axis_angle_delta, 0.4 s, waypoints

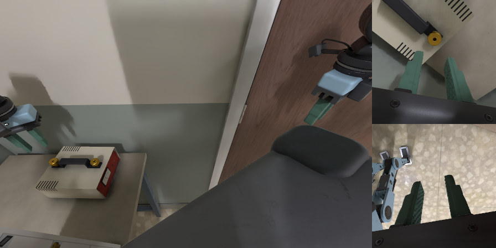R 199 -468 311, 0 0 -100, 1 -100 0, 30. L 592 206 201, 0 0 -100, 1 100 0, 30. Base. Camera 121 -42 565, 61 -36 -70, -51 -86 0

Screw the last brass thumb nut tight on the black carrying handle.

right position: 0.0 0.0 0.0
left position: 0.0 0.0 2.8; rotation: -0.16 0.99 0.03 0.2
base: 0.0 0.0 0.0
